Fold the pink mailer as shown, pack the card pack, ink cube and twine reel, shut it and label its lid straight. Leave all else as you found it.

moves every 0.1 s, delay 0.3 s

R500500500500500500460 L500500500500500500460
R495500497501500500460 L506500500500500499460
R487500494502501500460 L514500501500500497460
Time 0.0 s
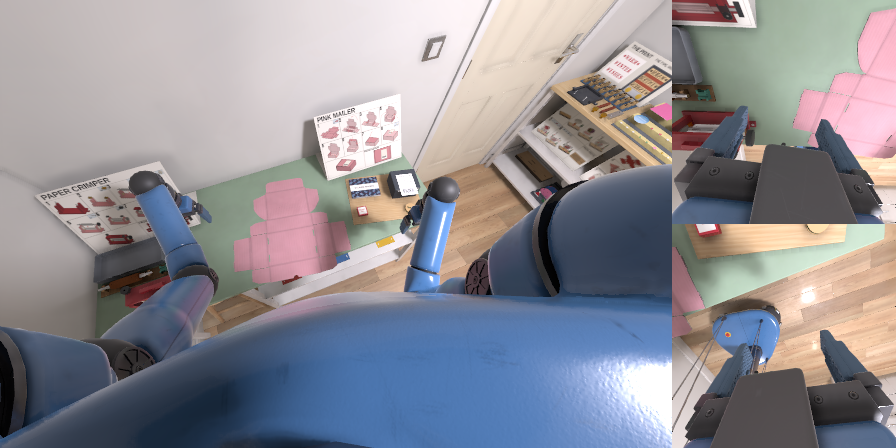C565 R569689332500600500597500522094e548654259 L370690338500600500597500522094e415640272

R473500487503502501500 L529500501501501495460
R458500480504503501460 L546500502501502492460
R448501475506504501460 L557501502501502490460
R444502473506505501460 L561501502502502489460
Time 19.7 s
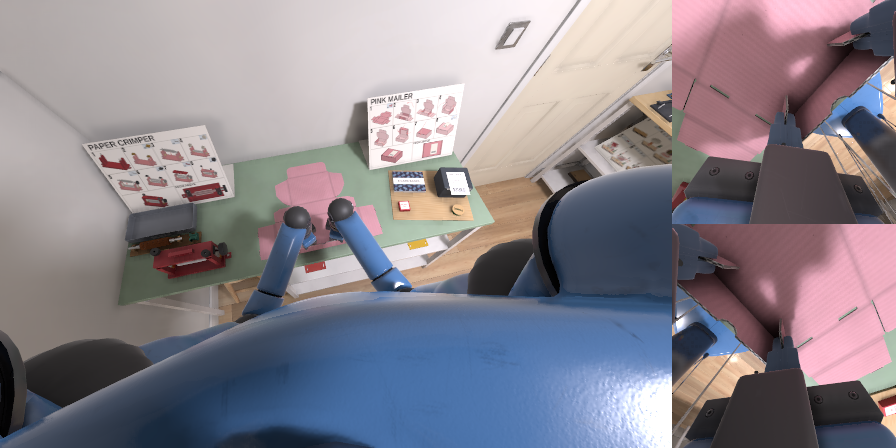C565 R500709331498600506518495598002e544654261 L469709324499600505558505419002e446653245

R500501497499487500500 L502501498500511500500
R499501499499493500500 L501501500500506500500
R499501504499507501500 L499501504500493499500
R500500510499521501500 L496500509500479498500
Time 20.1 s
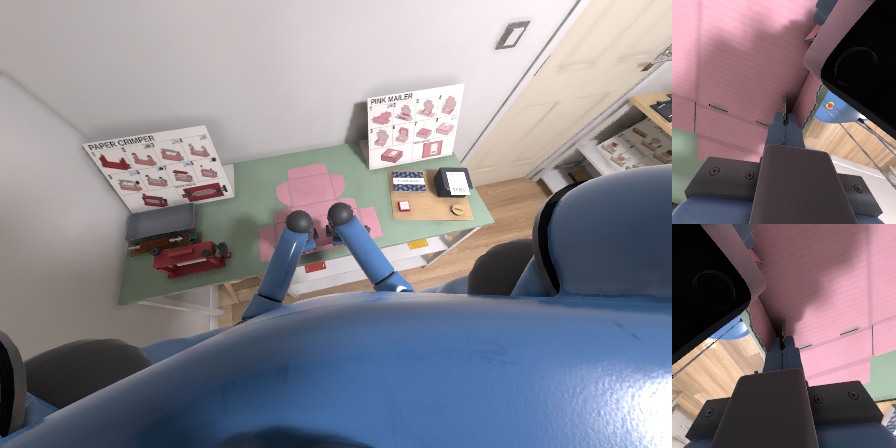C565 R500710328499600506495494600006e545654259 L470710322498600505538506408006e446653243

R502500516500537502500 L491500514501463498500
R506500519500547503527 L486500516501453497527
R511500518499553503500 L481500514501446497500
R514500517499554503500 L480500509501446497500
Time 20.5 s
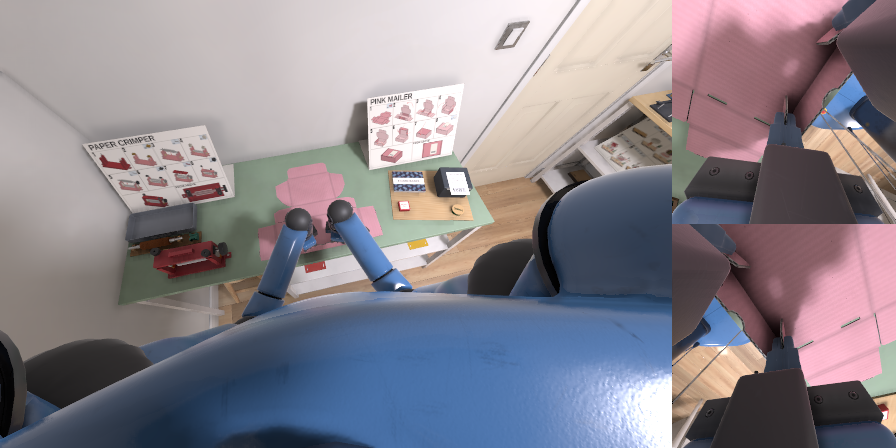C565 R500709331499600505517495598002e544654261 L469709324499600505558505419002e446653245

R516500513500549503500 L481500504501451498500
R515500509500543502500 L483500501501457498500
R511497505500531502500 L488498500501468498500
R508494503500520501500 L492494499501480499500
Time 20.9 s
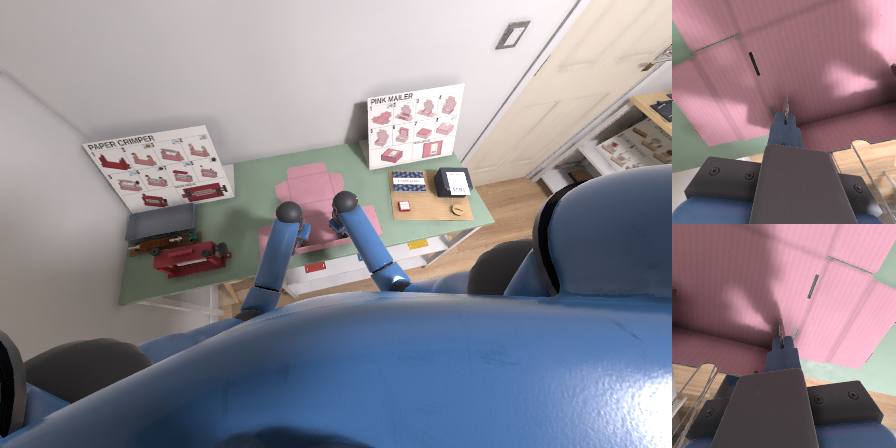C565 R505709338499600505582498558010e542653264 L462709329499600504598502483006e446652248

R505487500500512500500 L495486498501488500500
R505479500500506500500 L495480498500494500500
R515479506 L483479499499498500500
R529483514499499499470 L468483500498501501470
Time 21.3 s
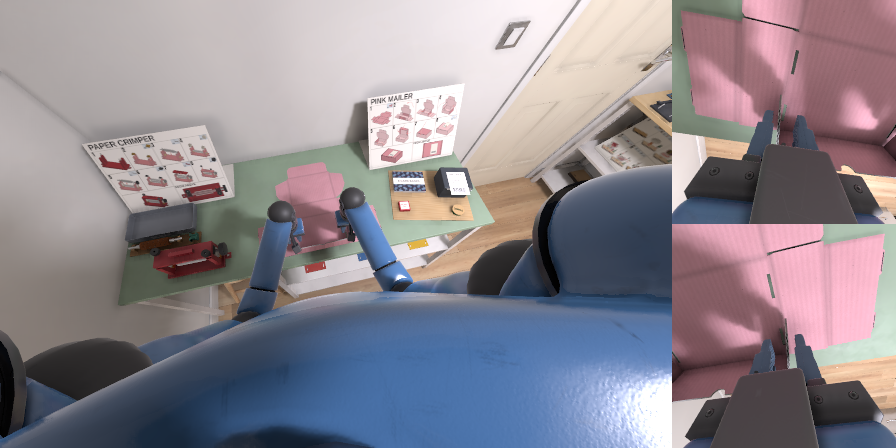C565 R509708340499600505598500519030e543653265 L457707328499600505597500525030e445653247

R539490519499498498500 L457491500498502502500
R545498522499498497500 L450498500498502502500
R547506522498498497500 L448505500498502501500
R547512522499498497500 L448512500498502502500
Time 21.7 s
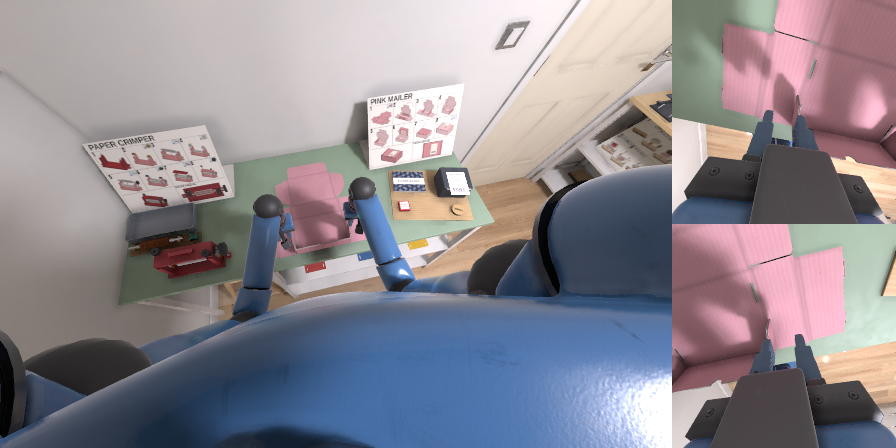C565 R518699344499600504599500517030e543653266 L447699328498600504596501527030e443653247

R542520520499498497500 L454520500498502502500
R535526517499498497500 L462526500498502502500
R521525510500498498500 L476525499499502502500
R509519504 L490519500
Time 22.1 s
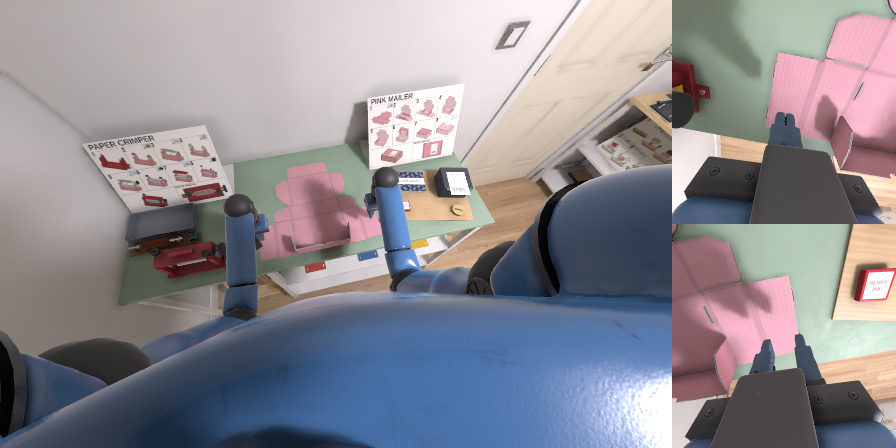C565 R539703354503600502598497520030e545652272 L425703328497600501597503525000e440652249

R503510501500499499500 L497510500500501501500
hold
hold
L501500500
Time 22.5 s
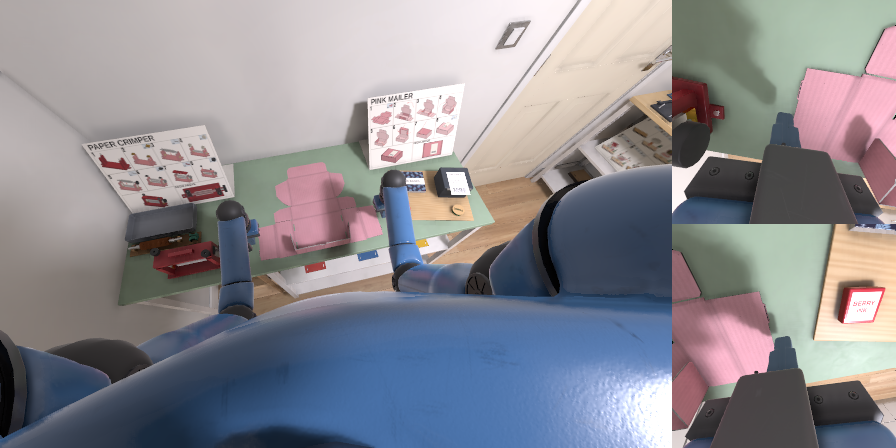C565 R547712357505600501597495522000e547651276 L416712328495600499597505522000e438652250

hold
R499503499 L500503500
R499506499 L500506499
R498510498 L501509498
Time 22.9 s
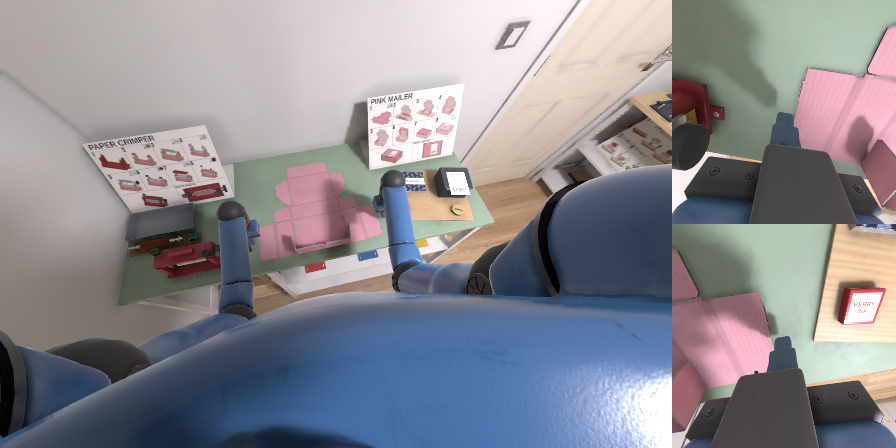C565 R547712357505600501597495522000e546651277 L416713328495600499597505522000e438652251

R498512498 L502512498
R498511498 L501511499
R499508499 L501509499
R500506499 L500506500
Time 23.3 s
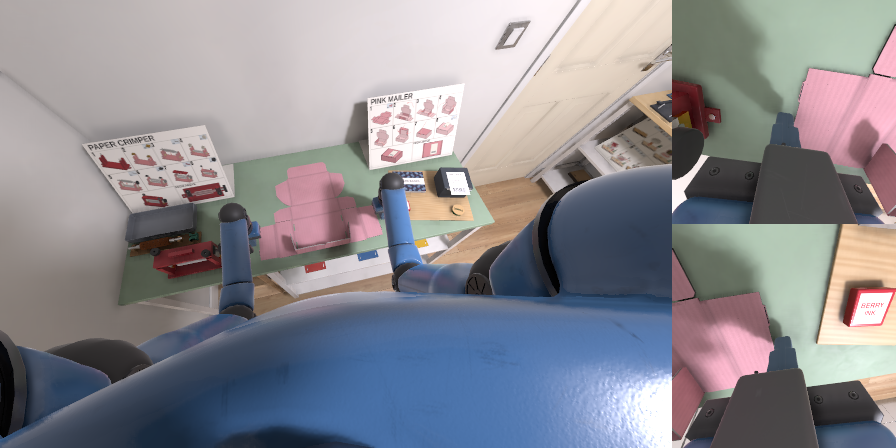C565 R546716357505600501597495522000e546651277 L416716327495600499597505522000e438652250

R500504500 L500504500
R500503500 L500503500
R499503500 L501503500
R497503499 L503503500
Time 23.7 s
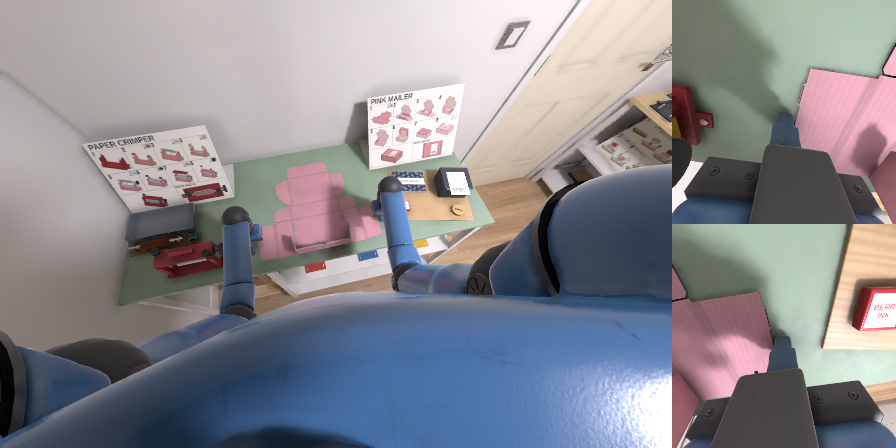C565 R546719356505600501597495522000e546651276 L417720327495600499597505522000e438652250

R495503499 L505503501
R493503498 L508503501
R492503498 L508503502
R494502498 L506503501
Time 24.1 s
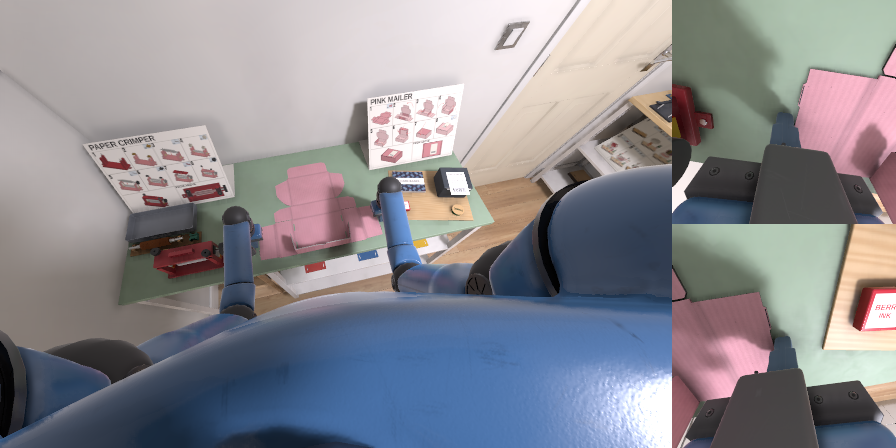C565 R545720357506600501597494522000e546651277 L417720328494600499597506522000e438652251

R495501499 L505502501
R495498499 L505498501
R495494499 L505494501500500498500
R494489498499500503500 L506489501500500497500
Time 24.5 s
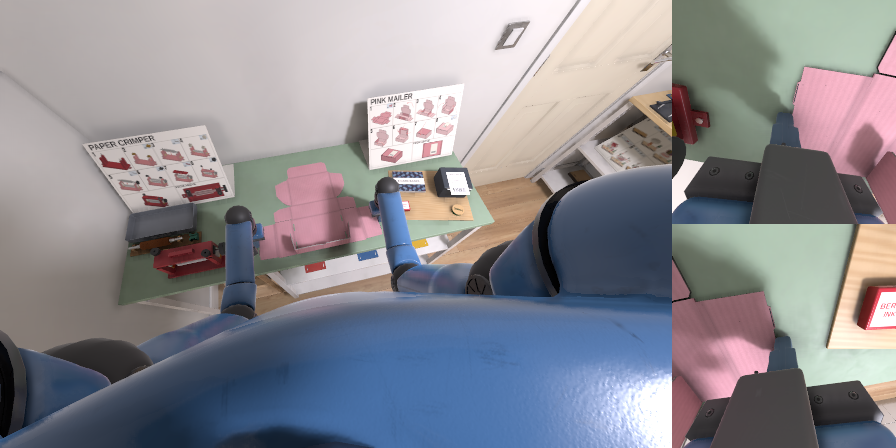C565 R544720357507600501597493522000e546651277 L418720328494600499597506522000e438652251

R493487497 L507487501501500497500
R491486497499499504500 L509485502501500496500
R491486497 L509485502
R498492499500500501500 L502492500500500499500
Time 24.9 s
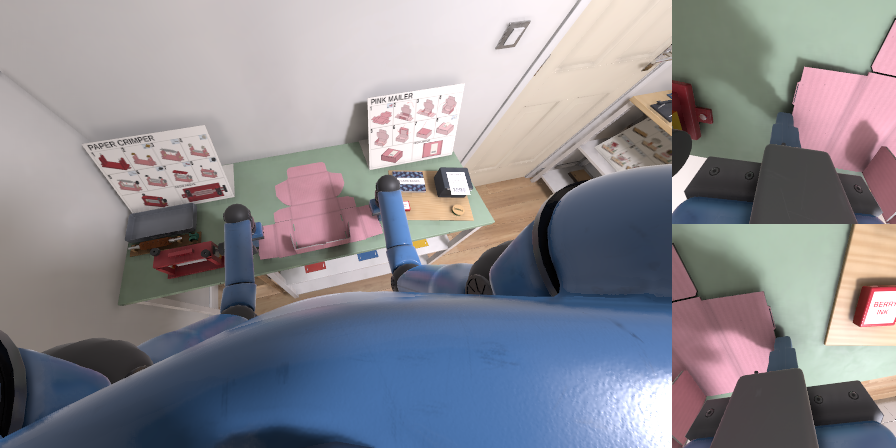C565 R544716356506600501597494522000e546652276 L419716327494600499597506522000e438652250

R506501501500500499500 L494501498500500501500
R509507502 L492507498
R508510501 L493510498
R504513500 L495512499
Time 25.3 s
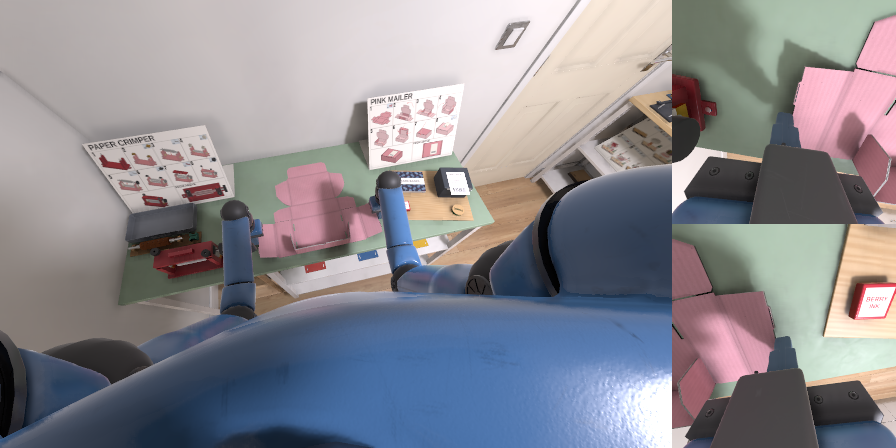C565 R543712356505600501597495522000e546652276 L419712328495600499597505523000e438652250

R501513500 L498513499
R500511500 L500511500
R499508500 L501508500
R499504500 L501504500
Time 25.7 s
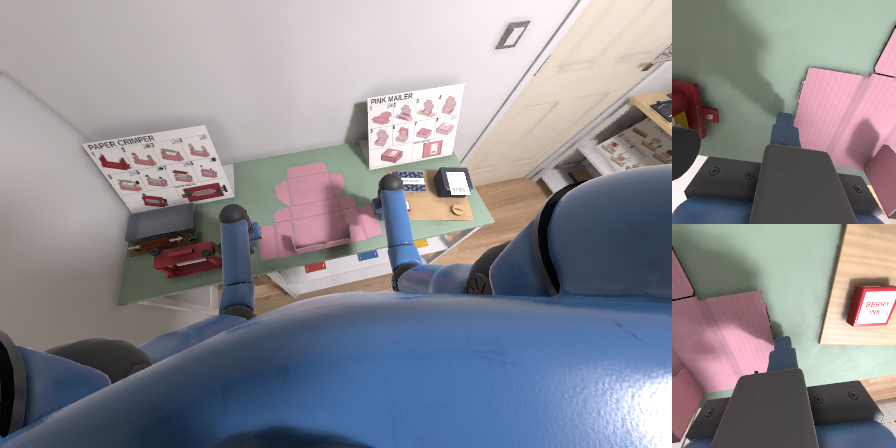C565 R545717356505600501597495522000e546652276 L417717327495600499597505523000e438652250

hold
hold
R498501499 L502502501
R496503499 L504503501
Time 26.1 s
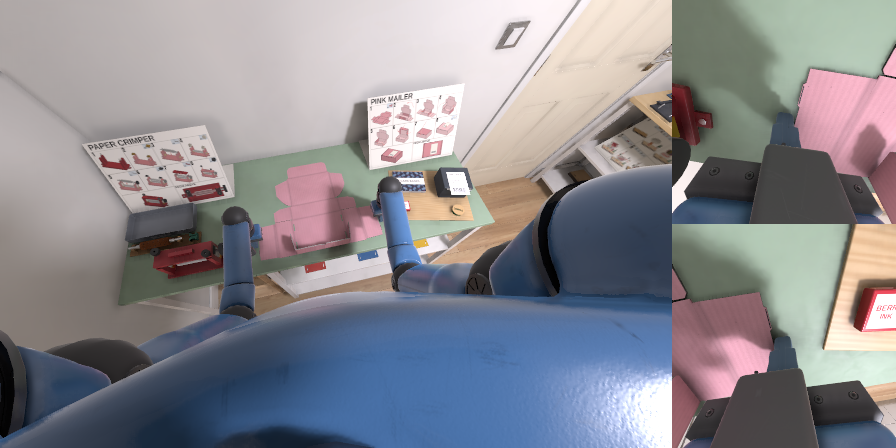C565 R545720357505600501597495522000e546651277 L417720327495600499597505523000e438652250

R494503499 L507503502
R492503498 L508503502
R494502499 L506503502
R495502499 L505502501
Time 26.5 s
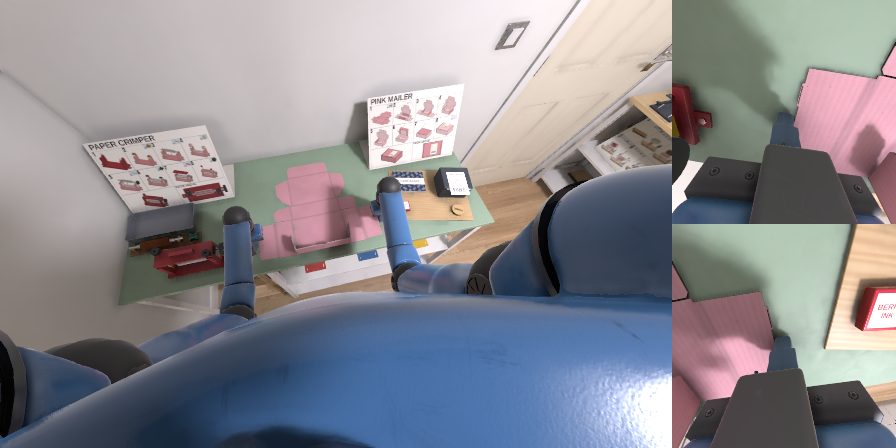C565 R545720357506600501597494522000e546651277 L417720328495600499597506523000e438652251

R495500499 L505499501500500498500
R495497499 L505496501
R494492499500500503500 L506491502
R493488498 L507487502501500497500
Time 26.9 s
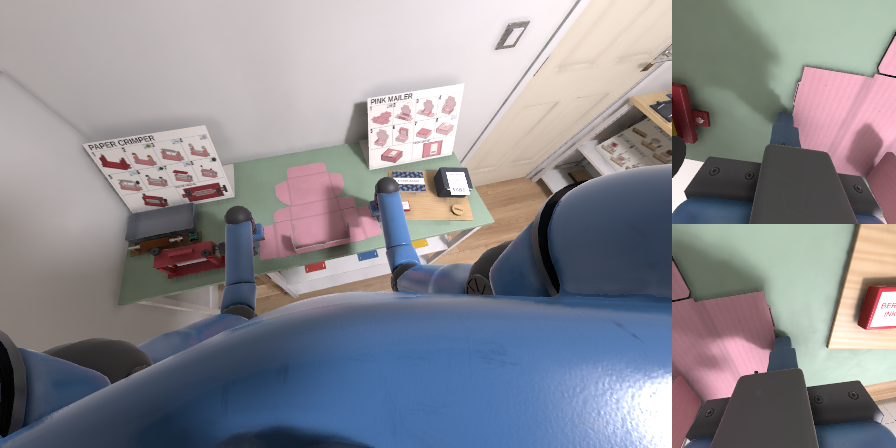C565 R544720356507600501597493522000e546651277 L418720328494600499597506523000e438652251

R491485497499499504500 L510485501501500496500
R491485497 L509485501
R498491499500500501500 L502491500500500499500
R505498501500500499500 L494498499499500500500
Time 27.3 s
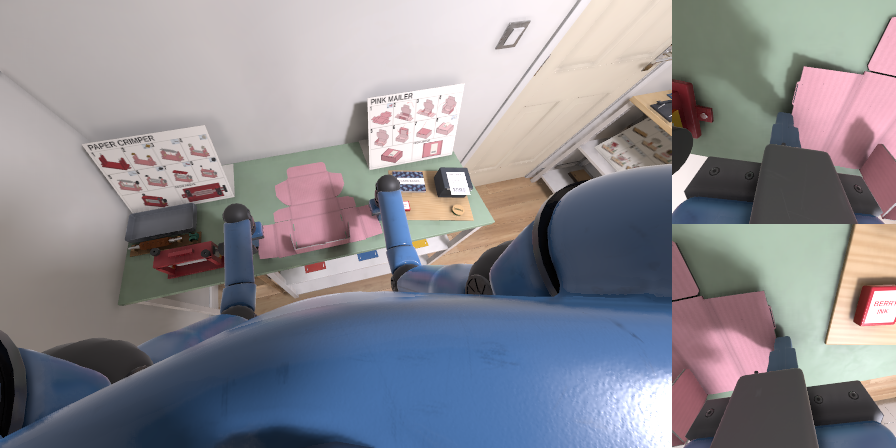C565 R543716356505600501597494522000e546652276 L419715328495600499597505523000e438652250

R509505502 L491506499500500500500
R508509502 L492510499
R504512500 L496513498500500500500
R502513500 L499513499
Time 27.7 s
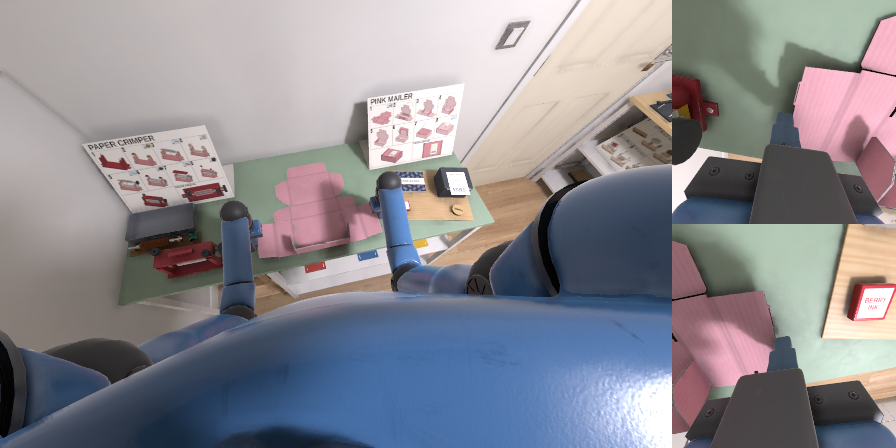C565 R544713356506600501597494522000e546652276 L418713327495600499597505522000e438652250

R500511500 L500510500
R499508500 L501508500
R499504500
hold
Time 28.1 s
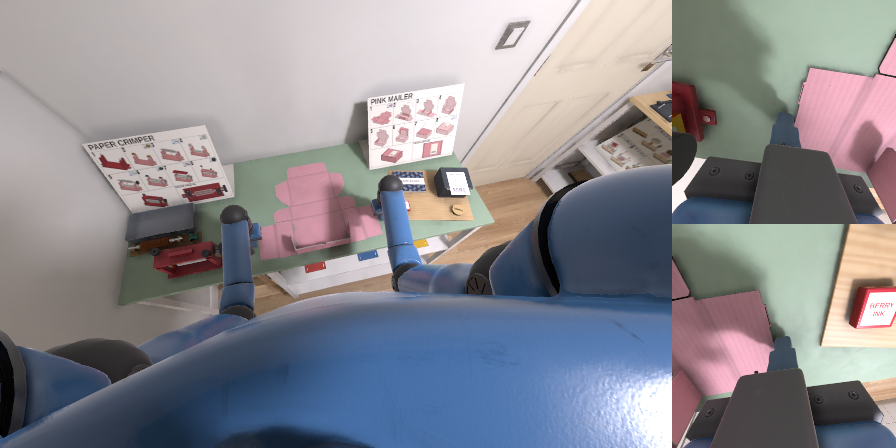C565 R546718357505600501597495522000e546651276 L417718327495600499597505522000e438652250

hold
R498502500 L502502501
R495503500 L505503501
R493503499 L507503501
R492503499 L508503502
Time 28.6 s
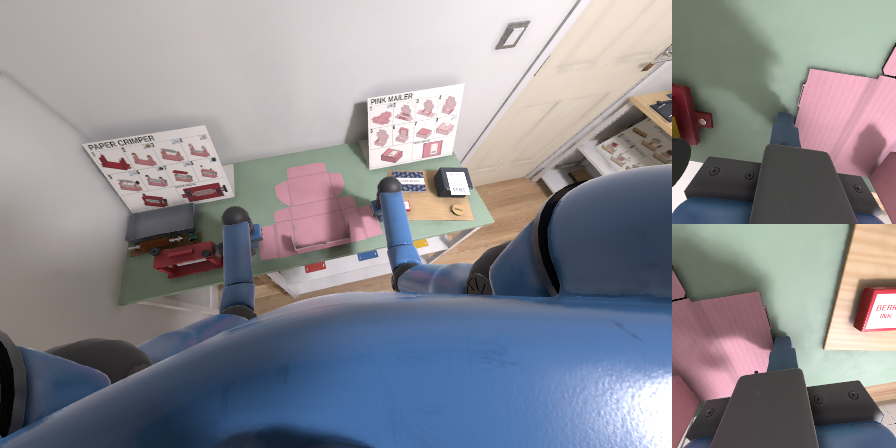C565 R545720357505600501597495522000e546651277 L417720327495600499597505522000e438652250

R494502499
L505502502
R495500499 L505500502
R495497499 L505496502
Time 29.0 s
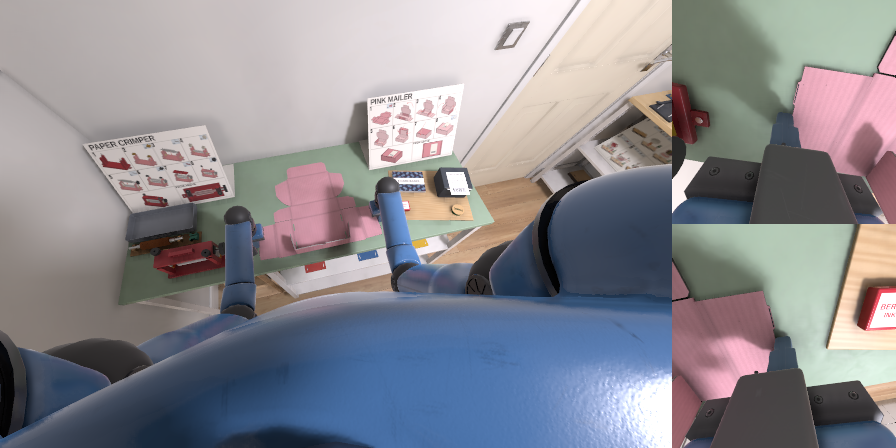C565 R544720357506600501597493522000e546651277 L418720328494600499597506522000e438652251

R494492499499499503500 L506491502501500497500
R493488498499499504500 L508487501
R491485497499500504500 L510485501501500497500
R491485497 L509485502500500497500
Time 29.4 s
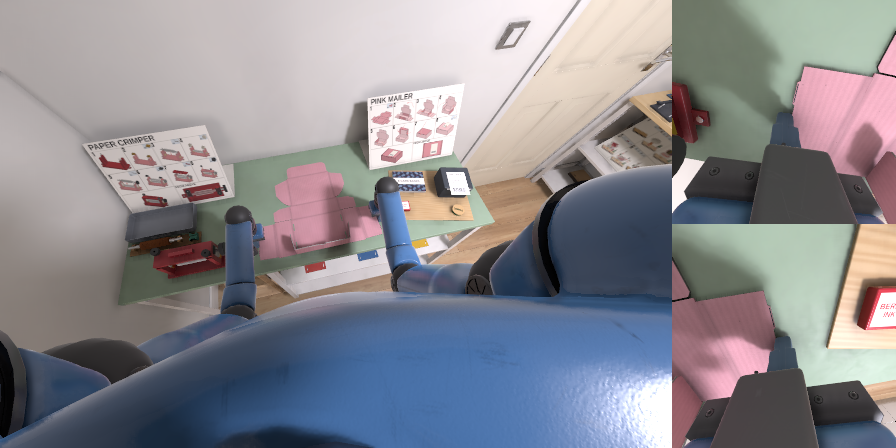C565 R544719356507600501597493522000e546651276 L418719327494600498597507522000e438652250

R498491499500500501500 L502491501500500498500
R506498501500500499500 L494498499500500500500
R509505502 L491505498
R508510502 L492510498500500500500
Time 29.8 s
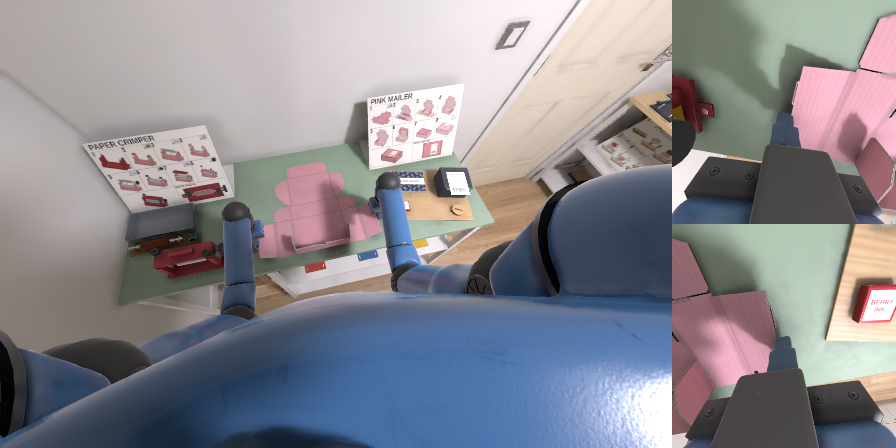C565 R542713356504600501597496522000e546652276 L420713328495600499597505523000e438652250

R504513500 L495513499
R502513500 L498513499
R500511500 L501511500
R499507500 L502508500
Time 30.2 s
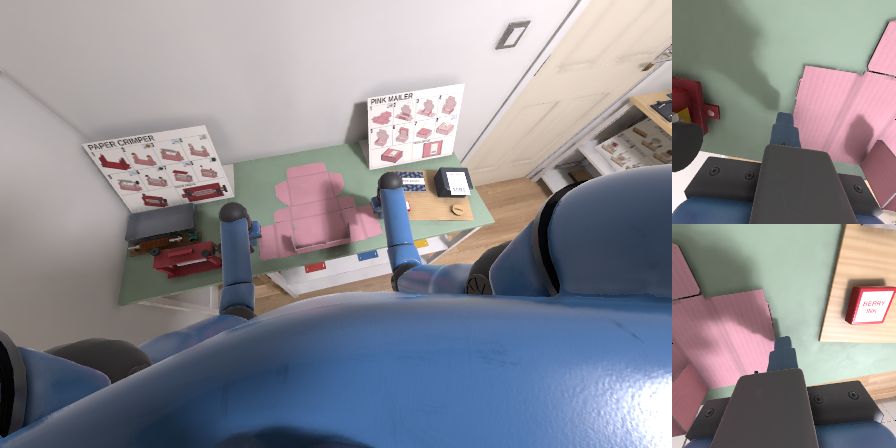C565 R545715357505600501597495522000e546651276 L417715327495600499597505522000e438652250

R499503500 L501504500
hold
hold
hold
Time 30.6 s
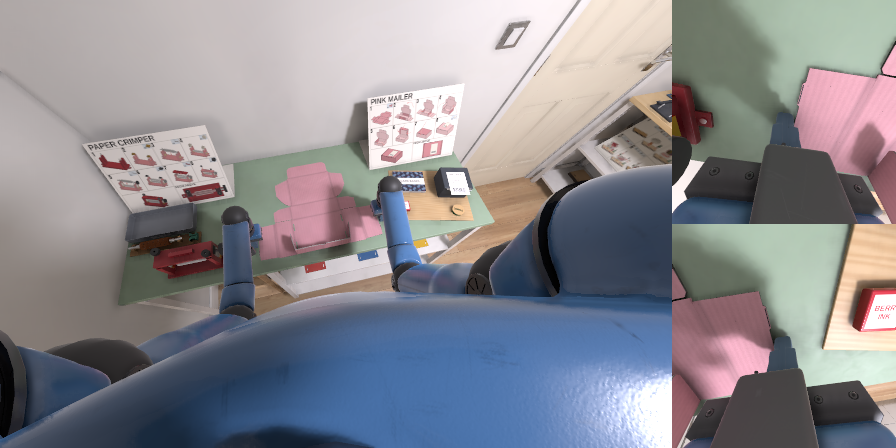C565 R545719357505600501597495522000e546651277 L417720327495600499597505523000e438652250

R497502500 L502502501
R495503499 L504503501
R493503499 L506503502
R493503499 L507503502
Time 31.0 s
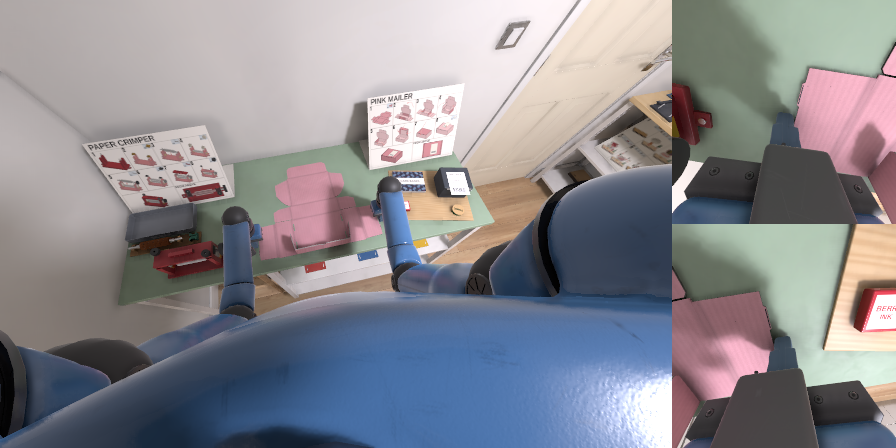C565 R545720357505600501597495522000e546651277 L417720327495600499597505523000e438652250

R494502499 L506503502
L506502502
R495500499 L506499502
R495497499 L506496502
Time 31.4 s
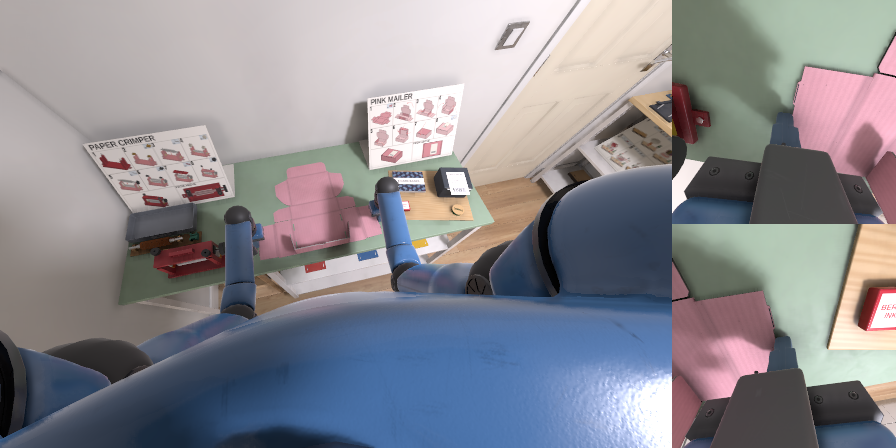C565 R544720357506600501597493522000e546651277 L418720328494600499597506523000e438652251

R494492499499499503500 L506491502501500497500
R493488498499499504500 L508487501
R491486497 L510484501501500496500
R491486497499500503500 L509485502
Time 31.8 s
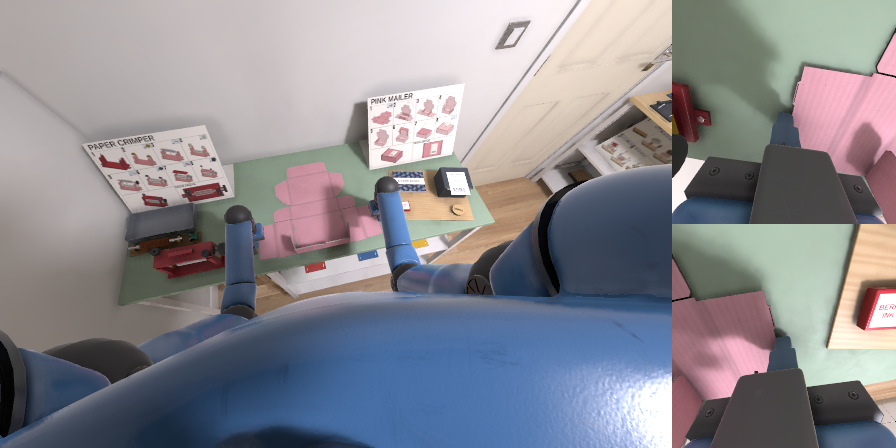C565 R544719356507600501597493522000e546651276 L418718327494600498597507523000e438652250

R498491499499500501500 L502491501500500499500
R506497501500500499500 L494499499500500501500
R509504502 L491506498
R508510501 L492510498
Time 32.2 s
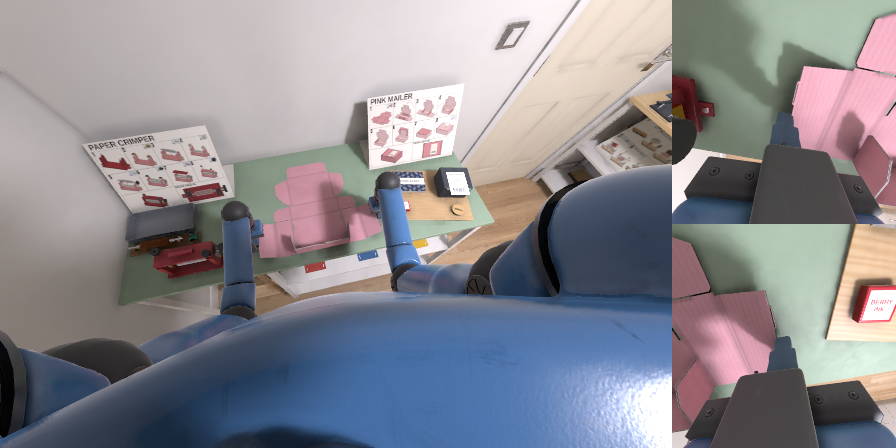C565 R542712357504600501597496523000e546652276 L420712328496600499597504523000e438652250

R504513500 L495512498
R501513500 L499513499
R500511500 L501511500
R499508500 L501508501
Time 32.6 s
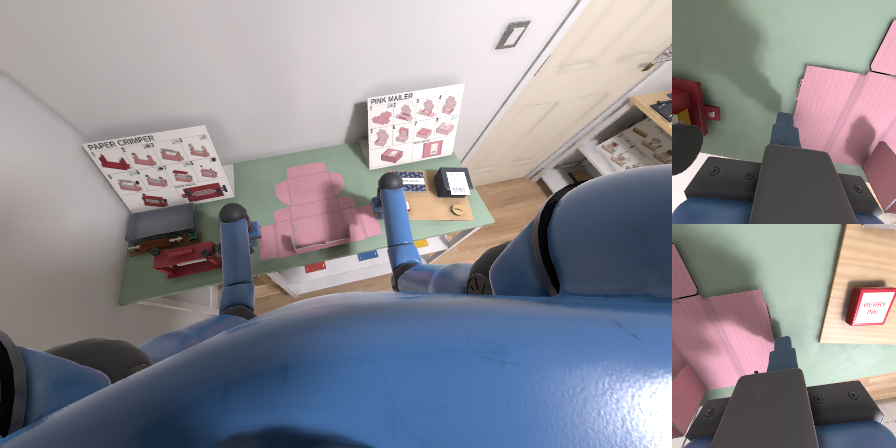C565 R545715357505600501597495523000e546651276 L417715327495600499597505523000e438652250

R499504500 L501504500
hold
hold
R498502500 L502502501
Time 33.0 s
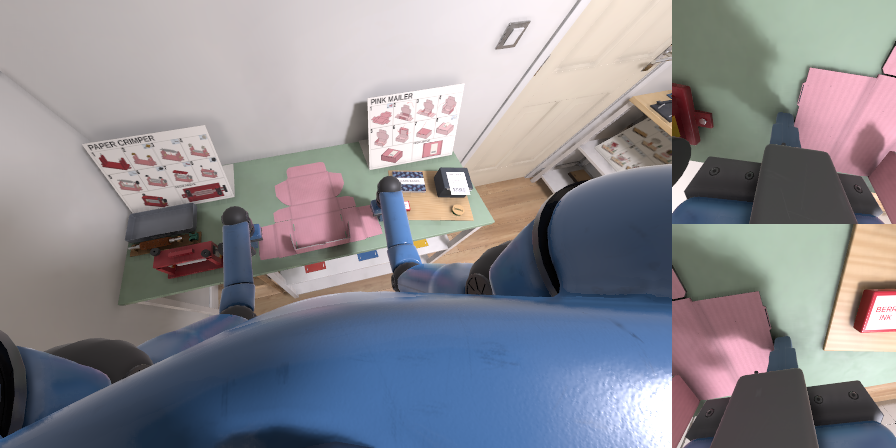C565 R545720357505600501597495523000e546651277 L417720327495600499597505523000e438652250

R495503500 L504504502
R492503499 L506504502
R492503499 L508503503
hold
R495502500 L506502502
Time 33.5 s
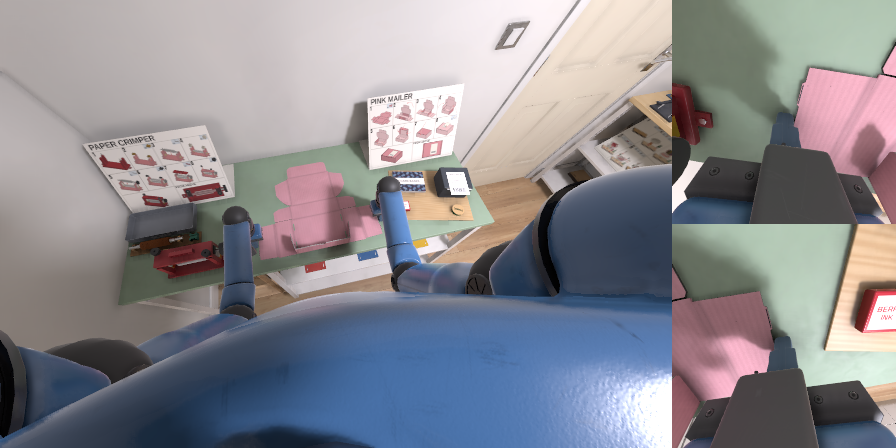C565 R544720357506600501597494523000e546651278 L417720328494600499597506523000e438652251

R495499500 L506500502500500498500
R495496500 L506497502
R494492499499500503500 L507492502501500497500
R493488497 L508487502
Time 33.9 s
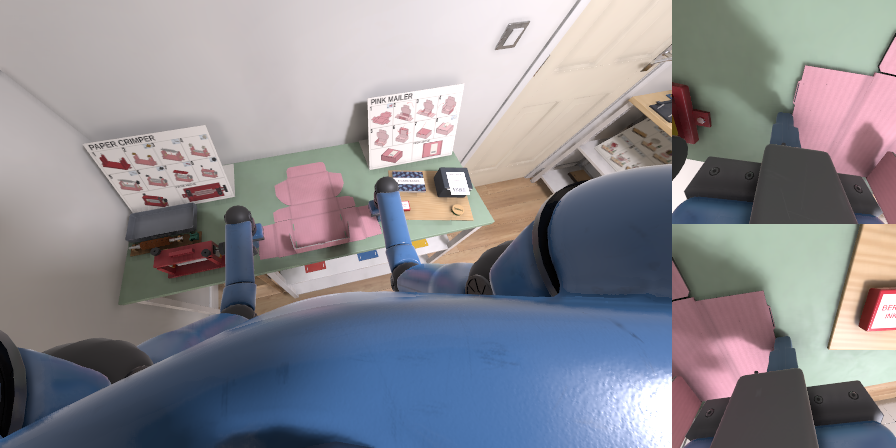C565 R543720357507600501597493522000e546651277 L418720328494600499597507523000e438652251

R490485496499500504500 L510484502501500496500
R490486497 L511484502
R492492498 L513486503501500496500
L515488504
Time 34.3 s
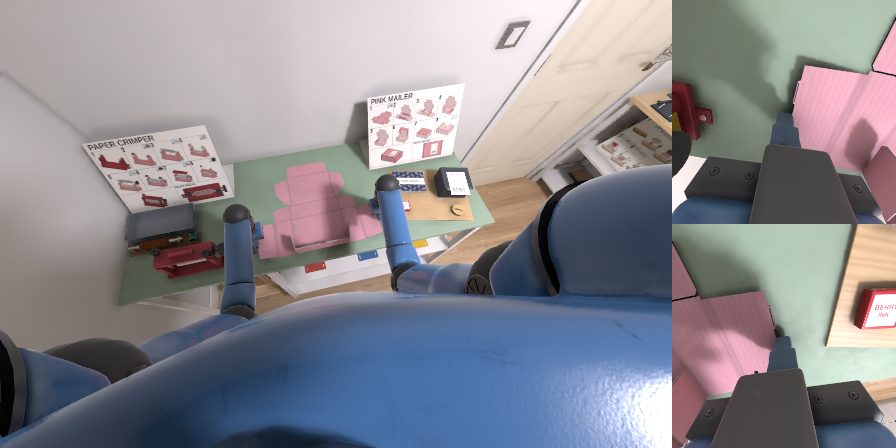C565 R543716357506600501597494522000e546651276 L419717328494600499597506523000e438652250

L519491505500500497500
L522494505501500497500
L524497506501500497500
L525501506500500497500
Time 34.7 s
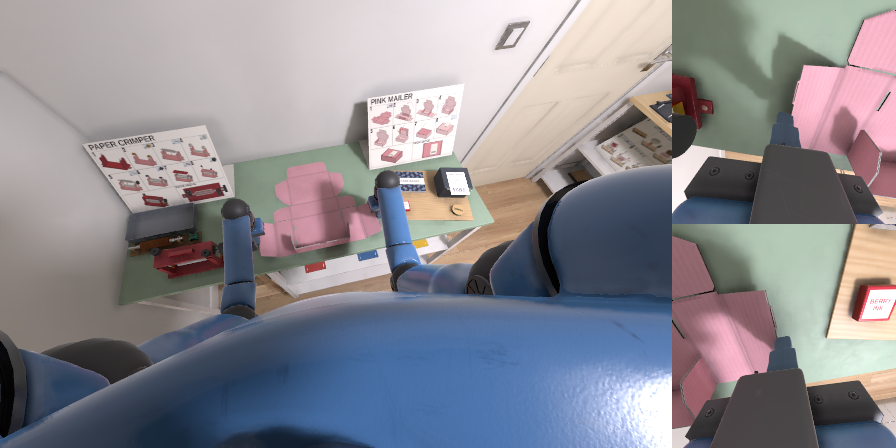C565 R541712357504600501597495522000e546652277 L422710329497600499597503523000e439652251

L522499506501499496500
L521500505502499495500
L520502504502500493500
L518504504502500491500
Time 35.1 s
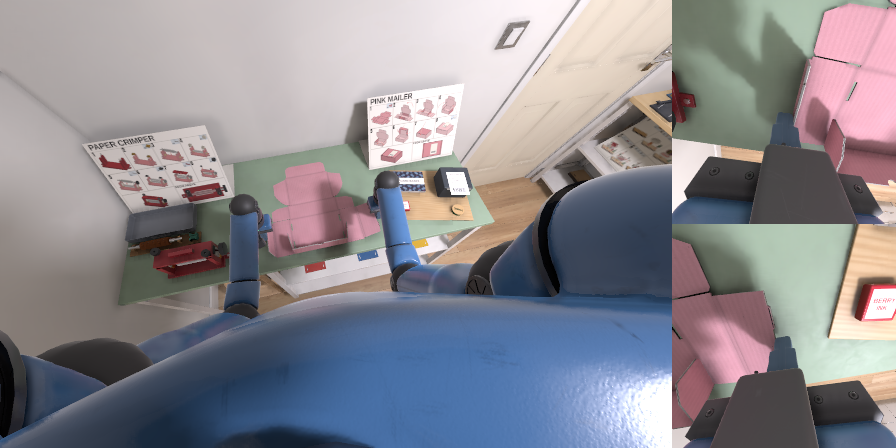C565 R540712356504600500597496522000e545652276 L431707331500600500597501522000e440652252

L517508504502500491500
R498499499500499501500 L515511504502500492500
R494494498 L513513503501500494500
R489490497500500502500 L511513502501500497500
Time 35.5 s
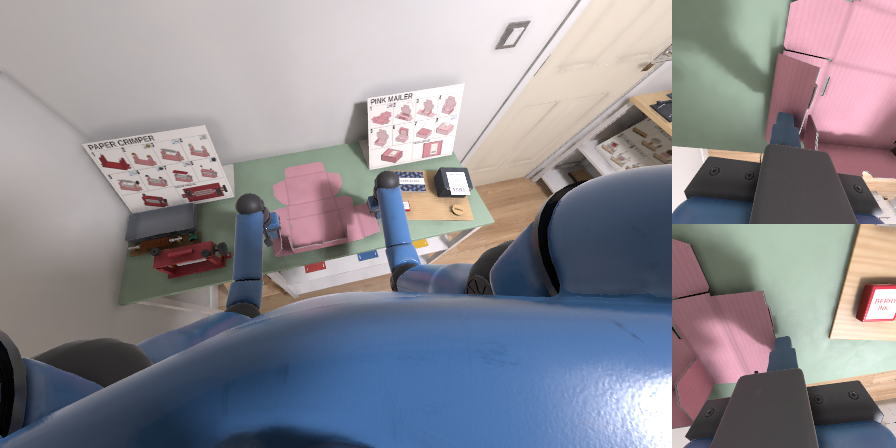C565 R540712356503600500597497522000e545652276 L441708333511599502597489523000e441652252

R485489497 L508511501500500500500
R483491496499500502500 L505510500500500503500
R481493496 L503508501500500503500
R480495495 L502506500499500502500
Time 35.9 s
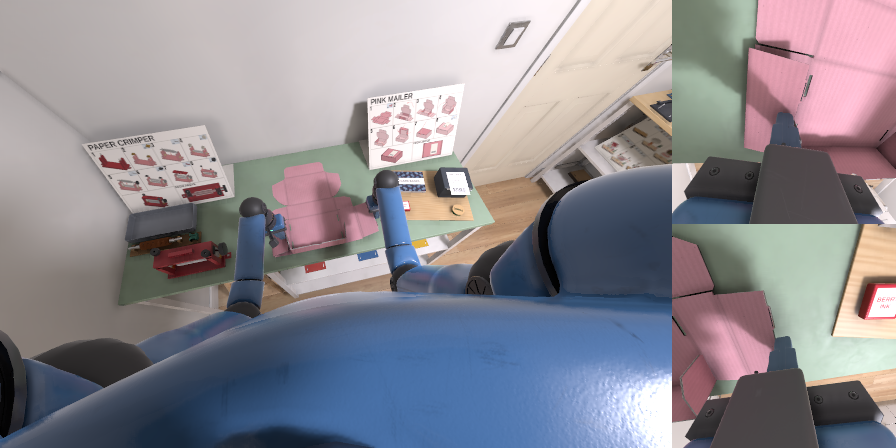C565 R538710355502600501597498523000e545652275 L445713334518598504596482523000e441652252

R479497495499500503500
R479499495499500505500 L500501501
R481502495499500507500 L500501501
R482505495498500508500 L500501500
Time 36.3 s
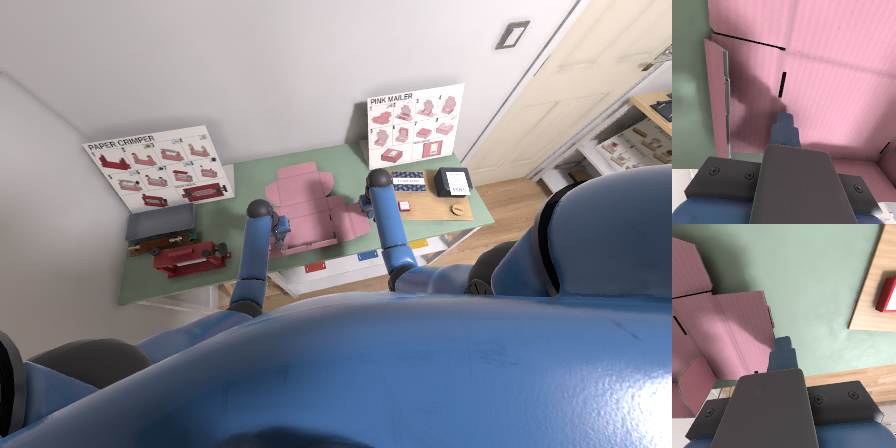C565 R530707354500600500597500523000e544652275 L447717334514599503596486523000e441651253

R484508496498500509500
R485511497498500508500
R488513497499500506500
R490512498
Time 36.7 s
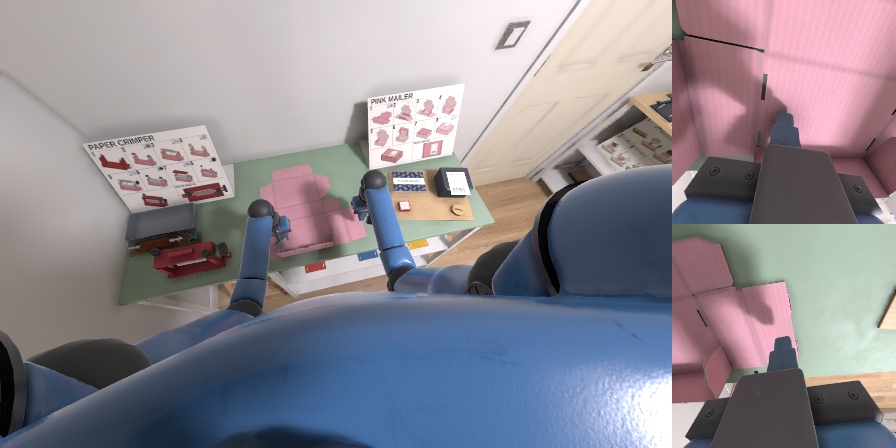C565 R522708352491600498597509522000e543652275 L447717335514599503596486523000e442651253

R493511498500500499500
R495509499501500497500 L500500499
R497507499501500497500
R498505499500500498500
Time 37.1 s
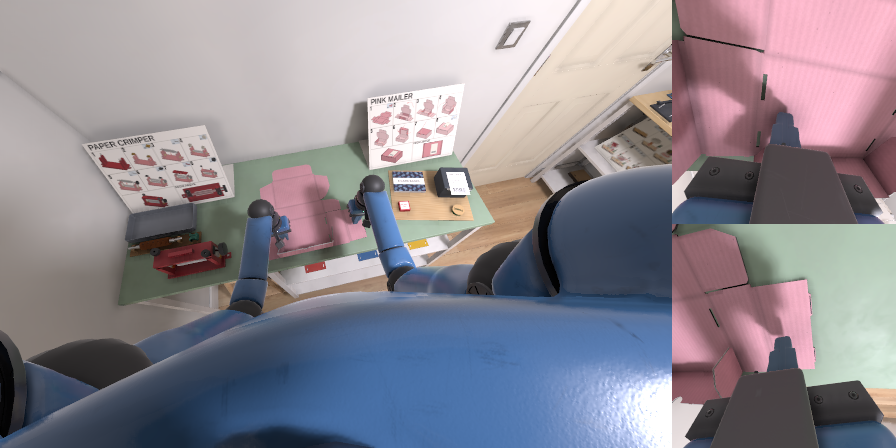C565 R516713350482598496596518522000e543652274 L447717334514599503596486523000e442651253

R499503500
hold
R500502500
R500501499 L500498500
